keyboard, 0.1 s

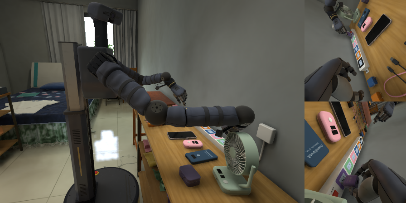R 398 363 635, 52 85 13, -23 -1 97, 12, tips 14 32 123, 14 73 124, 7 45 62, -10 43 56, -22 42 51. L 222 304 1036, 46 86 20, -41 0 91, 27, tips 15 -17 125, 15 -76 125, 7 -43 74, -10 -40 66, -22 -39 59. Base. Camera 442, 1 28 96, 100 -3 0

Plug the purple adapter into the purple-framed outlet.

R> r2 x12 L> x1
